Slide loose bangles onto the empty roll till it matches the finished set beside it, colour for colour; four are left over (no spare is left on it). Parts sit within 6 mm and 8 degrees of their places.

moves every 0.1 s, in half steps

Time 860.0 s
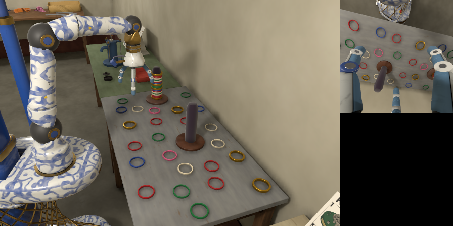C531 R463623513500600499499501600142t500418647i571541647m429541647e396560466

hold
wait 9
R500494500
R500480500e500482500
R500464500e500464500
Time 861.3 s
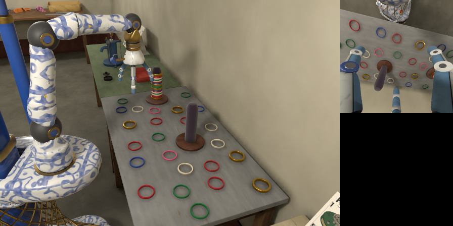C531 R463620513500600499499501600142t500418647i571541647m429541647e396559466

R500452500e500454500
R500450500e500456500
R500456500e500456500
R500468500e500458500
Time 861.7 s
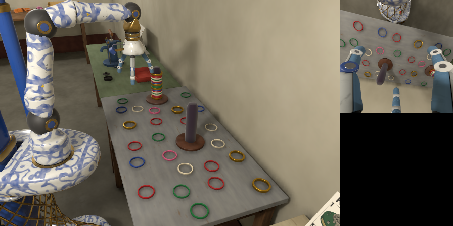C531 R463611513500600499499501600142t500418647i571541647m429541647e396550466

R500484500e500474500
hold
hold
hold
hold
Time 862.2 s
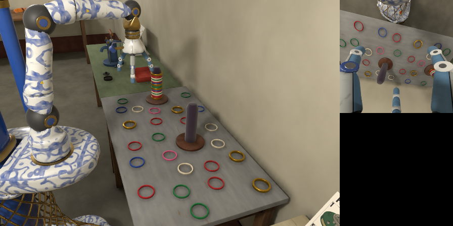C531 R463610513500600499499501600142t500418647i571541647m429541647e397546466

B500500501
B503503510
B507509526
B511515544
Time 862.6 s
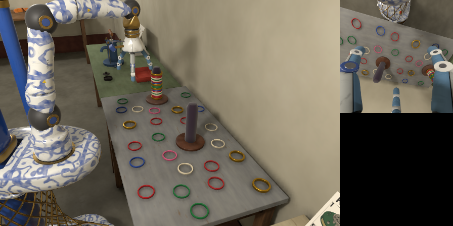C531 R462609519500600499494501600142t500418647i571541647m429541647e397546468

B514520557
B516522564
B516523565
B514520559
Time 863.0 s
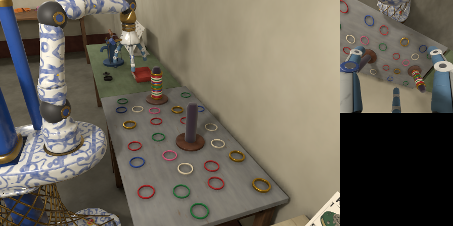C531 R454610545500600499475501597142t500418647i571541647m429541647e400546482

B511516547
B508510531
hold
R501500497
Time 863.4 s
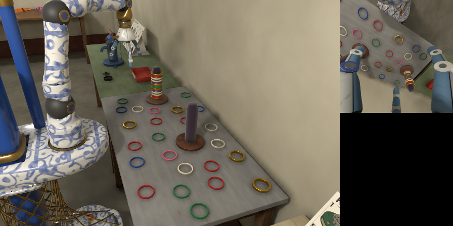C531 R450610555501600499468501595142t500418647i571541647m429541647e401546490

hold
hold
hold
hold
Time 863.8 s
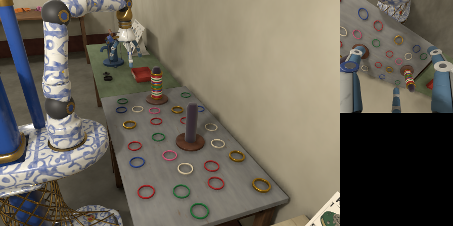C531 R450610555501600499468501595142t500418647i571541647m429541647e401546490

R500504500
R496526505t500506500i495497500m505497500
R493552511497498499500t500512500i490494500m510494500
R489578513495498499500t500511500i490494500m510494500
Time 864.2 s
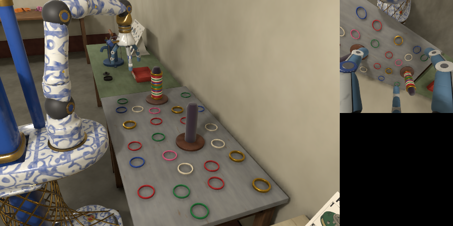C531 R449617556501600498467502595129t500427647i563536647m437536647e401547491

R491598512495498499500t500509499i491495499m509495499
R493606511495498499500t500506500i491495500m509495500
R494608510494496497500t500505500i490495500m510495500
R493608511494496497500t500506500i490494500m510494500
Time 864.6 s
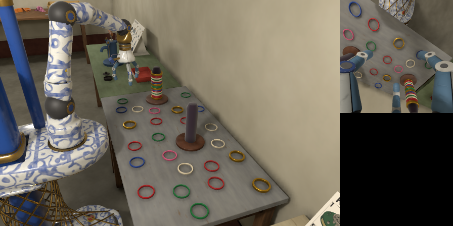C531 R447640558502600493465507593106t500436647i551530647m449530647e403548498

R492608510496498498500t500507500i490494500m510494500
R493608509496498498500t500508500i490494500m510494500
R495608507496496498500t500508500i490494498m510494498
R493608509494496497500t500508500i490494494m510494494e512532565
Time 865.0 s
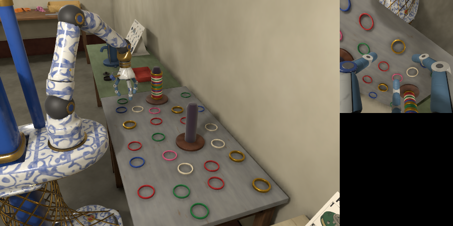C531 R446663560504599489463511592080t500446647i539522646m461522646e406553509

R495606507494498497500t500508500i490494490m510494490e510538568
R493606509495498496500t500508500i491495488m509495488
R495606507496496498500t500511495i496498494m504498494
R496598505496496498500t500512490i498499496m503499496
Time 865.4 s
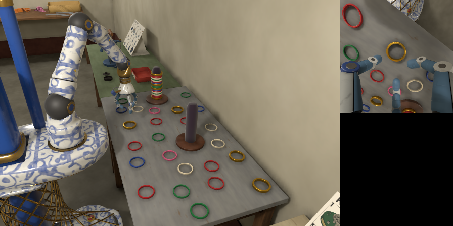C531 R445686561506599485461517591056t500458644i529517634m471517634e409562524

R496586505496498498500t500511488m501499498
R496560505t500509494i495497497m504497497
R499538503t500510500i488493494m512493494
R502516499t500498502i501500500m499500500
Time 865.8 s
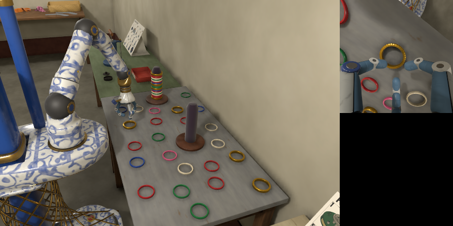C531 R444698562507598483461518590036t500471637i521512630m479512630e412570532

R500504500t500498497i504502502
Rm494504503
hold
Rt500494503i501501500
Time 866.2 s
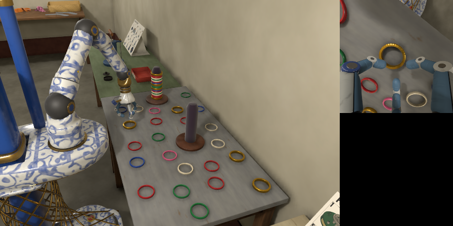C531 R444698562507598483461518590047t500468633i527515633m473516633e412571533

Rt500478510
Rt500478509
Rt500479507
Rt500480504
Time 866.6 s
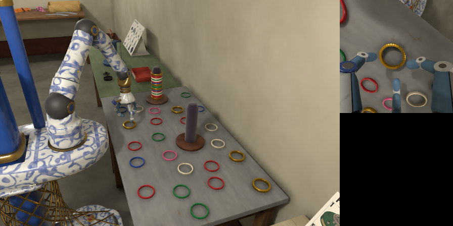C531 R444698562507598483461518590065t500441645i528516633m473516633e412570533

Rt500484502
Rt500487501
Rt500492500
hold
Rt500498500
hold
Rt500498500
Rt500498500
R499504498t500497500
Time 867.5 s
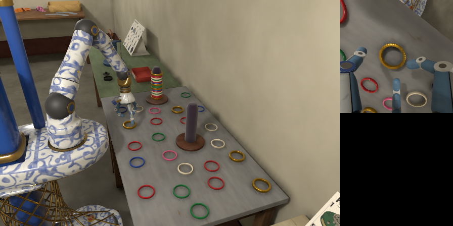C531 R444698562507598483461518590078t500421646i528516633m473516633e412570533

R497524499t500497500
R495542499t500497500
R495544499
R497534499
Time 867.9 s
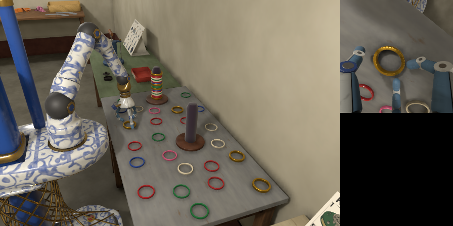C531 R443705562507598483461518590081t500418646i528516633m473516633e413575536

R500518500
hold
hold
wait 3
R500502500
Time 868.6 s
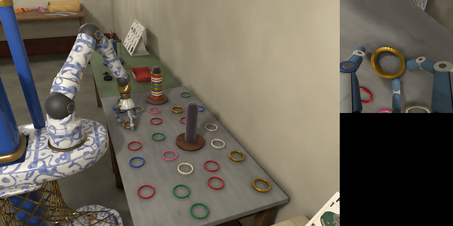C531 R443707562507598483461518590081t500418646i528516633m473516633e414576537

R500504500
R500506500
R500506500
R500506500
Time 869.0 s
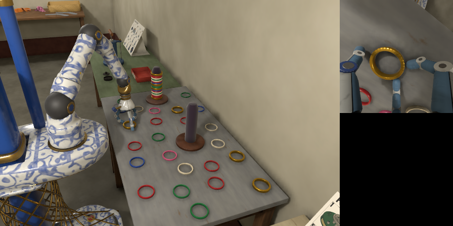C531 R443708562507598483461518590081t500418646i528516633m473516633e414577538

R500506500
R500500500
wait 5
R499500498t500504500
Rt500509502
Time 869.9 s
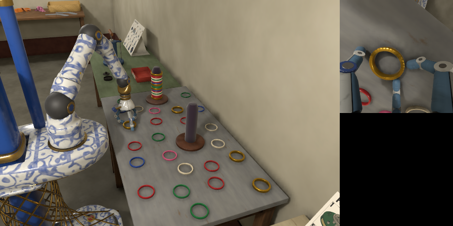C531 R443708562507598484461518590079t500421647i527516632m473516632e414577538

Rt500518505
Rt500518504
Rt500518503
Rt500519502
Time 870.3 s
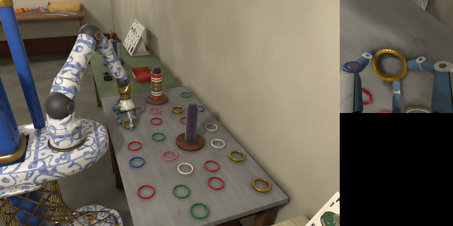C531 R443708562507598483461518590068t500437651i528516632m473516633e414577538

Rt500519501
Rt500519501
Rt500518500
Rt500518500
hold
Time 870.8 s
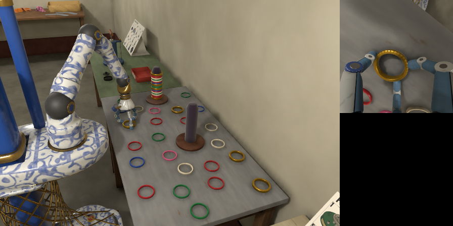C531 R443708561508598482461519590066t500443651i528518633m472518633e413577538

Rt500517500
R501502502t500517500m500497499
R508486498
R519468493
R538444482t500510499
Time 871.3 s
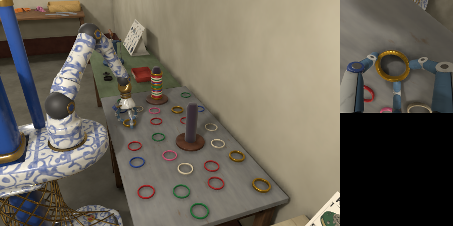C531 R445705561507598483461519590066t500448652i529520633m470520633e414575536

R552430474t500512499
R562424471t500514499
R567424468t500517499
R570424466
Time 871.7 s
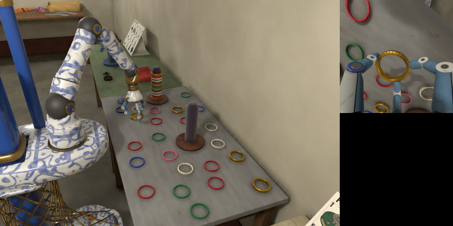C531 R457689555507598484461518590066t500449651i530521633m470520633e418566525

R570426466t500517499
R572428465
R572430465
R575432465
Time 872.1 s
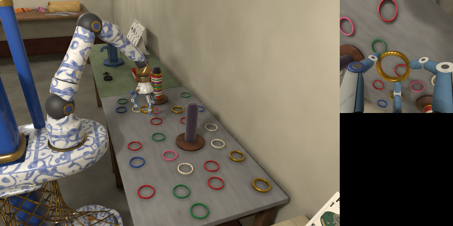C531 R473674548507598484461518590066t500450652i530521633m469521633e421561516

R577434464
R577436464499498498500
R577436462
R579440461e521504488
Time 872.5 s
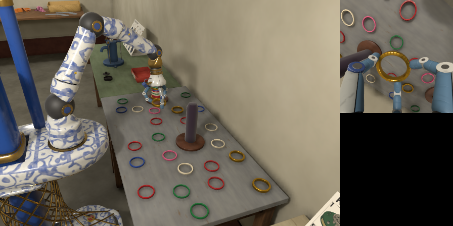C531 R489660540507598483461518590066t500450652i530521633m469521633e425560510

R582444461
R583446463
R584448458
R586456457
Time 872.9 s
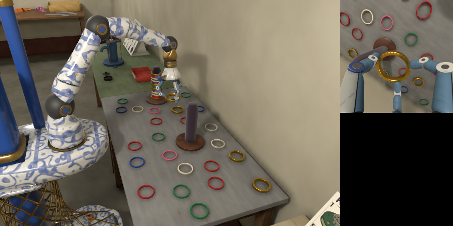C531 R506648532507598483461518590066t500450652i530521633m469521633e432562508

R587464458
R582474461
R572484465
R554494473
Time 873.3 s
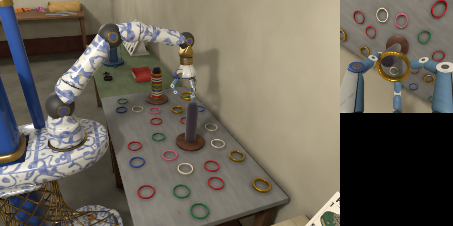C531 R524643524507598483461518590066t500450652i530521633m469521633e444570506

R535500484
R515502494
R503500498
hold
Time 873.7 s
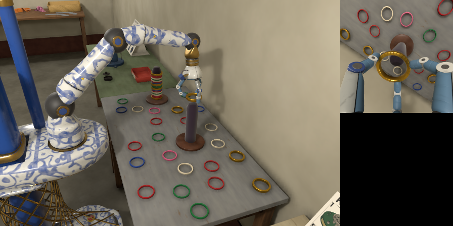C531 R528643522507598483461518590066t500450652i530521633m469521633e447573505

hold
hold
R496518498
R495534496501500502500
